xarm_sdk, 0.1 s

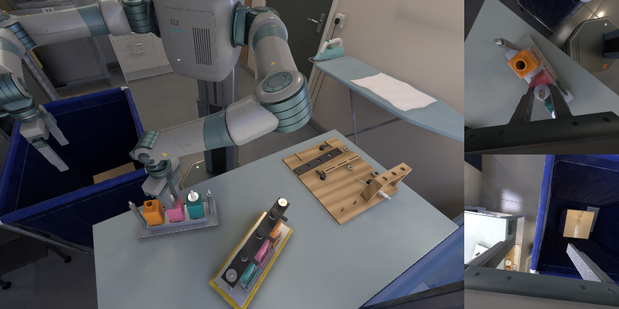R 565 -341 229, 0 0 -100, -70 -71 0, 128. L 574 80 146, 0 0 -100, -100 1 0, 36. Base. Camera 865 381 789, -64 -20 -74, -30 95 1
right.set_servo_cartesian([565.2, -341.4, 229.4, 179.9, 0.0, -44.8])
right.set_gripper_position(850)
left.set_servo_cartesian([574.3, 79.5, 145.8, -179.7, 0.0, -90.6])
left.set_gripper_position(240)
base.move(0.0, 0.0, 0.0)

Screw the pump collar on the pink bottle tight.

right.set_servo_cartesian([565.1, -341.5, 229.0, 179.8, 0.0, -44.8])
left.set_servo_cartesian([574.0, 79.9, 145.9, -179.8, 0.0, -125.4])
left.set_gripper_position(214)
base.move(0.1, 0.0, 0.0)
